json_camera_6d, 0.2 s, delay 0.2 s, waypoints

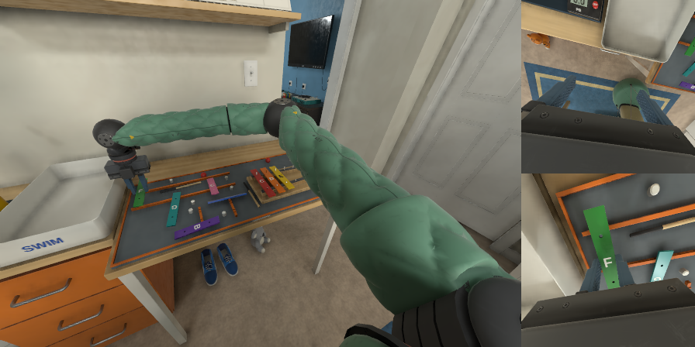R -435 57 628, -2 82 56, 92 -22 34, 27. L -653 11 253, -1 83 56, 92 -22 34, 110. Base. Head -24 34. Camera 1227, 1 -83 -56
{"right": {"position": [-0.435, 0.057, 0.628], "rotation": [-0.402, -0.523, 0.752, 0.916, -0.215, 0.340], "gripper": 0.027}, "left": {"position": [-0.653, 0.011, 0.253], "rotation": [-0.403, -0.515, 0.757, 0.915, -0.221, 0.337], "gripper": 0.110}, "base": [0.000, 0.000, 0.000], "head": [-0.414, 0.590]}

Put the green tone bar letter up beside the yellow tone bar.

{"right": {"position": [-0.326, 0.032, 0.640], "rotation": [-0.400, -0.519, 0.755, 0.917, -0.219, 0.335], "gripper": 0.000}, "left": {"position": [-0.652, 0.011, 0.252], "rotation": [-0.403, -0.516, 0.756, 0.915, -0.220, 0.338], "gripper": 0.110}, "base": [0.000, 0.000, 0.001], "head": [-0.408, 0.591]}
